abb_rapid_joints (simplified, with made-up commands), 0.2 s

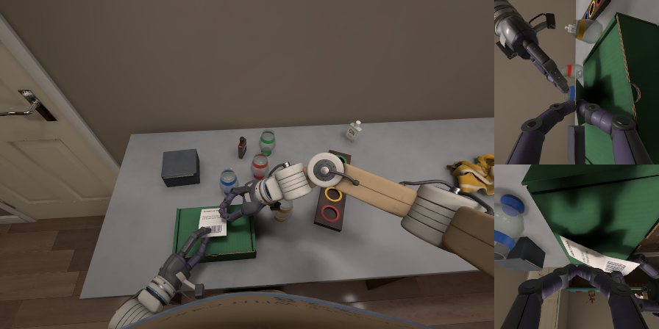R joints 40 16 -66 82 -46 -18 -51, 365 42 997, 12 70 -71, -99 17 0, 0, tips 0 -7 146, 0 7 146. L joints -26 17 -32 96 1 12 11, 299 87 986, 80 -55 -22, -28 -4 -96, 0, tips 0 6 145, 0 -6 146. Torso joints 726. Base. Head -4 54. Camera 86 -5 1586, 58 -4 -81, -7 -100 0
T_ROB_R: MoveAbsJ [39.9,16.1,-65.6,82.1,-45.6,-18.1,-50.6], v10, fine, tool0;
T_ROB_R: g_MoveTo 0.0;
T_ROB_R: Set_thumb [0.0,-6.8,145.5];
T_ROB_R: Set_index [0.0,6.8,146.0];
T_ROB_L: MoveAbsJ [-25.8,17.1,-31.8,96.1,1.1,12.0,11.2], v10, fine, tool0;
T_ROB_L: g_MoveTo 0.0;
T_ROB_L: Set_thumb [0.0,6.0,144.7];
T_ROB_L: Set_index [0.0,-6.5,145.6];
Set_torso [726.3];
Set_base [0.0,0.0,0.0];
Set_head [-3.9,54.1];

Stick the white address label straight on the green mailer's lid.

T_ROB_R: MoveAbsJ [39.8,14.4,-66.5,78.5,-44.3,-16.8,-52.7], v80, fine, tool0;
T_ROB_R: Set_thumb [0.0,-4.1,144.4];
T_ROB_R: Set_index [0.0,2.6,144.8];
T_ROB_L: MoveAbsJ [-25.5,17.8,-30.7,100.7,-0.8,2.2,15.6], v100, fine, tool0;
T_ROB_L: Set_thumb [0.0,0.7,141.9];
T_ROB_L: Set_index [0.0,3.9,140.6];
